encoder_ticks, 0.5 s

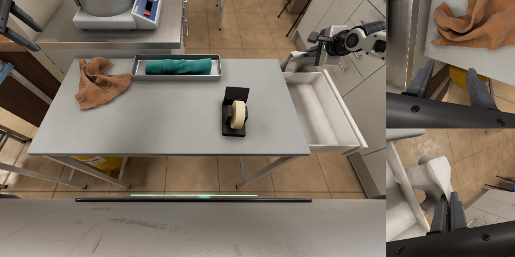R joints 76 54 -98 60 82 -26 -76, 648 -440 844, 68 0 -73, 73 0 68, 3. L joints 64 63 -46 82 75 -89 -79, 526 431 982, 31 -7 -95, -95 0 -31, 50. Torso joints 397. Base. Head 0 62. Camera 104 0 1250, 47 0 -88, 0 -100 0
2909,2657,933,2728,2981,1748,1184,3,2775,2769,1520,2976,2906,1034,1152,50,397,0,0,2048,2050,2754

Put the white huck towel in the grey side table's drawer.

2867,2738,915,2860,2820,1793,1350,3,2775,2769,1520,2976,2906,1034,1152,50,397,0,0,2048,2051,2753
